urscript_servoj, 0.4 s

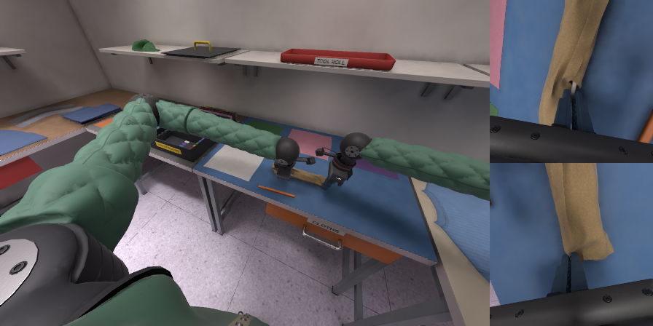R joints 86 42 -94 116 86 -77 -16, 676 -84 776, 0 14 -99, 100 0 0, 2. L joints 89 42 -101 127 54 -76 2, 679 74 783, 47 -7 -88, -88 -4 -47, 5. Torso joints 518. Base. Camera 140 34 1285, 69 31 -65, 41 -91 0
servoj([1.4989, 0.7393, -1.6414, 2.0234, 1.4974, -1.3521, -0.2811]) # right
rq_move(250) # right
servoj([1.5489, 0.7325, -1.7550, 2.2119, 0.9344, -1.3326, 0.0399]) # left
rq_move(244) # left
set_torso([0.518])
set_base([0.000, 0.000, 0.0000])

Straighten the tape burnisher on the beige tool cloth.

rq_move(255) # right
servoj([1.5489, 0.7523, -1.7548, 2.2222, 0.9334, -1.3296, 0.0318]) # left
rq_move(255) # left
